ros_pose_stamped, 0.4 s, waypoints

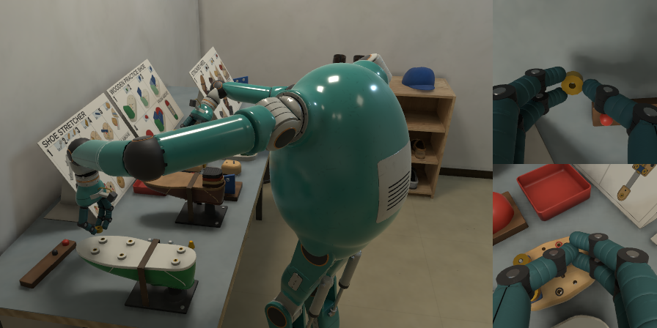R 573 59 99, -3 80 -60, 100 3 -1, 0, tips 0 -5 144, 12 3 146, -12 3 146. L 375 554 67, 0 0 -100, -29 96 0, 14, tips 0 16 144, 12 -17 146, -12 -15 146. Base. Camera -641 1038 834, 60 -64 -48, -73 -68 0
right_pose: {position: {x: 0.5727, y: 0.0590, z: 0.0986}, orientation: {x: -0.623, y: -0.643, z: -0.307, w: 0.322}}
right_gripper: {position: 0.0000}
right_thumb: {thumb_x: 0.0000, thumb_y: -0.0049, thumb_z: 0.1439}
right_index: {index_x: 0.0115, index_y: 0.0031, index_z: 0.1461}
right_middle: {middle_x: -0.0115, middle_y: 0.0034, middle_z: 0.1458}
left_pose: {position: {x: 0.3750, y: 0.5540, z: 0.0675}, orientation: {x: -0.149, y: 0.989, z: 0.000, w: 0.000}}
left_gripper: {position: 0.0143}
left_thumb: {thumb_x: 0.0000, thumb_y: 0.0157, thumb_z: 0.1441}
left_index: {index_x: 0.0115, index_y: -0.0166, index_z: 0.1464}
left_middle: {middle_x: -0.0115, middle_y: -0.0147, middle_z: 0.1462}
base: {forward: 0.0000, left: 0.0000, turn_left: 0.000}

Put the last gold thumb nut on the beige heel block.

right_pose: {position: {x: 0.5726, y: 0.0587, z: 0.0984}, orientation: {x: -0.623, y: -0.643, z: -0.307, w: 0.322}}
right_thumb: {thumb_x: 0.0000, thumb_y: -0.0039, thumb_z: 0.1432}
right_index: {index_x: 0.0115, index_y: 0.0022, index_z: 0.1459}
right_middle: {middle_x: -0.0115, middle_y: 0.0027, middle_z: 0.1455}
left_pose: {position: {x: 0.3767, y: 0.5147, z: 0.1489}, orientation: {x: -0.108, y: 0.994, z: -0.004, w: 0.004}}
left_gripper: {position: 0.0000}
left_thumb: {thumb_x: 0.0000, thumb_y: 0.0133, thumb_z: 0.1432}
left_index: {index_x: 0.0115, index_y: -0.0132, index_z: 0.1452}
left_middle: {middle_x: -0.0115, middle_y: -0.0141, middle_z: 0.1456}
base: {forward: 0.0000, left: 0.0002, turn_left: 0.000}
